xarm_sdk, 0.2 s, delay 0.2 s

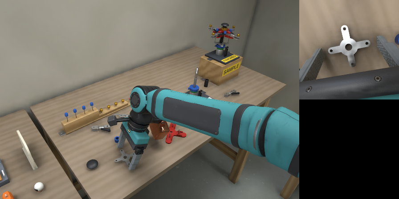R 455 72 869, 8 33 -94, 97 -24 0, 97. Camera 0 378 1499, 60 -54 -59, -66 -76 2
arm.set_servo_cartesian([454.5, 71.9, 868.9, -179.9, -19.8, 75.8])
arm.set_gripper_position(749)

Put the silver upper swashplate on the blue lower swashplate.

arm.set_servo_cartesian([454.2, 72.4, 865.9, -179.8, -19.8, 76.3])
arm.set_gripper_position(439)
